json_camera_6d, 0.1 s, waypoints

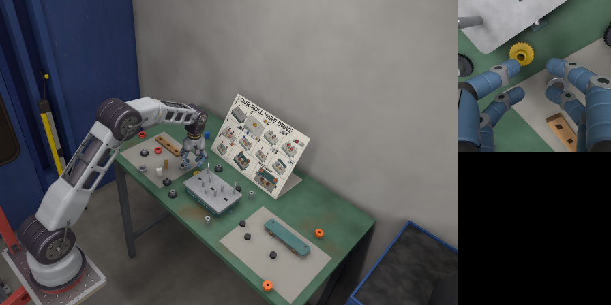R -158 43 1608, -10 75 65, -96 10 -26, 27, tips 18 -23 146, 18 20 146, -18 20 146, -18 -20 146. Base. Camera 1156, 9 -75 -65
{"arm": {"position": [-0.158, 0.043, 1.608], "rotation": [0.268, 0.650, -0.711, -0.959, 0.105, -0.265], "gripper": 0.027, "thumb": [0.018, -0.023, 0.146], "index": [0.018, 0.020, 0.146], "middle": [-0.018, 0.020, 0.146], "ring": [-0.018, -0.020, 0.146]}, "base": [0.000, 0.000, 0.000]}

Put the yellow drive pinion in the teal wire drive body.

{"arm": {"position": [-0.147, 0.050, 1.620], "rotation": [0.292, 0.649, -0.702, -0.952, 0.128, -0.278], "gripper": 0.031, "thumb": [0.018, -0.024, 0.147], "index": [0.018, 0.024, 0.146], "middle": [-0.018, 0.024, 0.146], "ring": [-0.018, -0.024, 0.146]}, "base": [-0.001, 0.000, 0.000]}
